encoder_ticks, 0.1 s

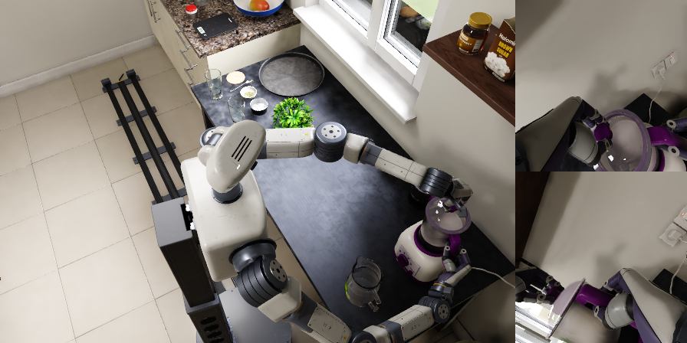R joints 39 31 -48 53 0 36 143, 711 -183 1063, 23 96 14, 97 -24 1, 0, tips 16 38 122, 21 53 124, 5 45 120, -12 49 122, -29 56 111. L joints 89 -12 -89 39 52 -70 65, 734 -101 1158, 8 1 -100, -99 -12 -8, 12, tips 16 -26 123, 24 -58 128, 4 -49 124, -12 -47 122, -28 -49 109. Torso joints 849. Base. Camera -18 -631 2359, 14 58 -80, 95 -30 -5
2491,2406,1507,2656,2048,2457,3671,0,16,38,122,21,53,124,5,45,120,-12,49,122,-29,56,111,3060,1911,1039,2490,2634,1256,2783,12,16,-26,123,24,-58,128,4,-49,124,-12,-47,122,-28,-49,109,849,0,0,2048

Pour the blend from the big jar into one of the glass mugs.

2496,2407,1498,2653,2046,2458,3683,0,20,75,102,19,30,113,5,43,119,-12,49,121,-26,49,109,3060,1912,1041,2485,2633,1261,2781,0,21,-64,107,18,-26,112,5,-41,120,-12,-47,122,-28,-49,109,848,0,0,2048
